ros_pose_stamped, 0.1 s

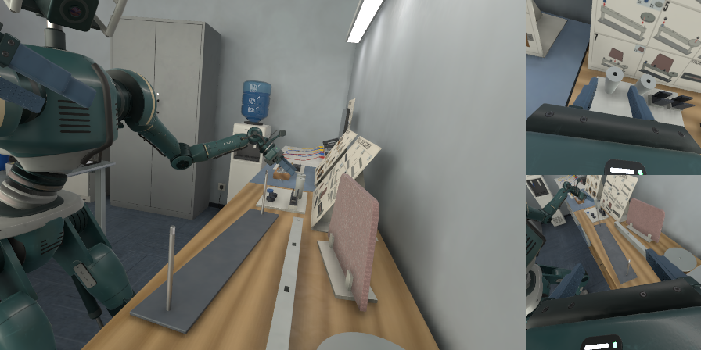R 316 -300 320, 40 80 -44, 92 -37 15, 110. L 537 591 99, 82 0 -57, 0 -100 1, 54. Base. Camera 615 -601 337, -16 96 -22, 98 19 11
right_pose: {position: {x: 0.3160, y: -0.2995, z: 0.3202}, orientation: {x: -0.682, y: -0.506, z: -0.471, w: 0.240}}
right_gripper: {position: 0.1100}
left_pose: {position: {x: 0.5372, y: 0.5908, z: 0.0989}, orientation: {x: 0.887, y: 0.003, z: 0.462, w: 0.002}}
left_gripper: {position: 0.0544}
base: {forward: 0.0000, left: 0.0000, turn_left: 0.000}

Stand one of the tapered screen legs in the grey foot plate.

right_pose: {position: {x: 0.3159, y: -0.2996, z: 0.3203}, orientation: {x: -0.682, y: -0.506, z: -0.471, w: 0.240}}
left_pose: {position: {x: 0.5539, y: 0.5900, z: 0.0809}, orientation: {x: 0.887, y: 0.003, z: 0.462, w: 0.001}}
base: {forward: 0.0000, left: 0.0002, turn_left: 0.000}
